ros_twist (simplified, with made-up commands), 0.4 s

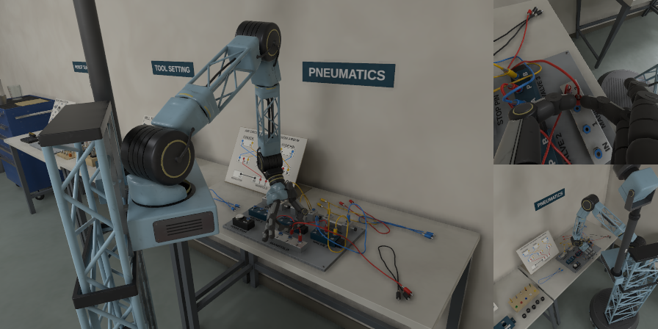R 489 195 82, 6 -67 -74, -100 -8 0, 5, tips 0 -11 158, 30 95 177, 0 17 160, -30 103 174. Camera 58 -880 795, 23 90 -37, 96 -27 -6

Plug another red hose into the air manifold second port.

twist: {linear: {x: -0.002, y: 0.014, z: -0.027}, angular: {x: 0.00, y: 0.00, z: 0.00}}
gripper: {position: 0.000}
thumb: {thumb_x: 0.000, thumb_y: 0.000, thumb_z: 0.000}
index: {index_x: 0.000, index_y: 0.000, index_z: 0.000}
middle: {middle_x: 0.000, middle_y: 0.000, middle_z: 0.000}
ring: {ring_x: 0.000, ring_y: 0.000, ring_z: 0.000}
